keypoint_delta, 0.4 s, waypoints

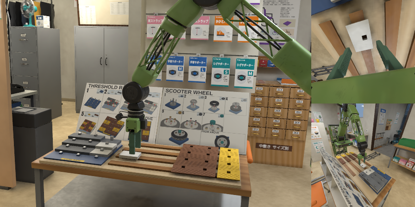R -72 426 1220, 0 100 0, 23 0 97, 70. Base. Camera 478, 1 19 98, 100 -3 0

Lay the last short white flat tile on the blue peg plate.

R502521500498500498497502498
